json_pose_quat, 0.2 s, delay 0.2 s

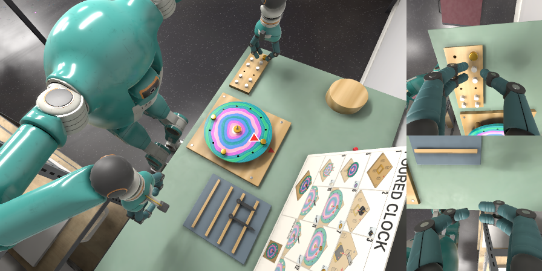R 383 -320 972, 1 1 -100, 0 -100 -1, 15, tips 0 -16 129, 12 15 130, -12 16 130. L 447 308 904, -1 0 -100, 98 -19 -1, 21, tips 0 19 145, 12 -19 147, -12 -18 146. Base. Camera 605 -329 1594, -27 33 -90, 88 46 -10
{"right": {"position": [0.383, -0.320, 0.972], "rotation": [0.004, -1.000, 0.000, -0.005], "gripper": 0.015, "thumb": [0.000, -0.016, 0.129], "index": [0.012, 0.015, 0.130], "middle": [-0.012, 0.016, 0.130]}, "left": {"position": [0.447, 0.308, 0.904], "rotation": [0.002, -0.773, -0.635, 0.003], "gripper": 0.021, "thumb": [0.000, 0.019, 0.145], "index": [0.012, -0.019, 0.147], "middle": [-0.012, -0.018, 0.146]}, "base": [0.000, 0.000, 0.000]}

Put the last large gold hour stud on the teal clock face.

{"right": {"position": [0.383, -0.320, 0.971], "middle": [-0.012, 0.016, 0.131]}, "left": {"position": [0.451, 0.331, 0.901], "rotation": [0.005, -0.736, -0.677, 0.000], "thumb": [0.000, 0.020, 0.145]}}
